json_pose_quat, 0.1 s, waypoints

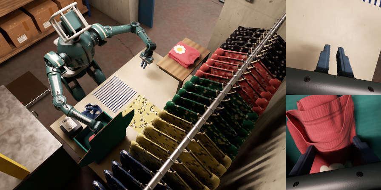R 609 -323 23, 0 1 -100, 100 -1 0, 76. L 432 330 122, -8 -34 -94, -100 0 9, 15. Base. Camera 1170 -577 1501, -34 42 -84, 75 66 3
{"right": {"position": [0.609, -0.323, 0.023], "rotation": [0.001, -0.711, -0.703, -0.004], "gripper": 0.076}, "left": {"position": [0.432, 0.330, 0.122], "rotation": [0.152, 0.701, -0.691, 0.090], "gripper": 0.015}, "base": [0.000, 0.000, 0.000]}

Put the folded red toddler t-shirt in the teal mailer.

{"right": {"position": [0.608, -0.323, 0.022], "rotation": [-0.001, -0.712, -0.703, -0.005], "gripper": 0.083}, "left": {"rotation": [0.157, 0.702, -0.689, 0.087]}}
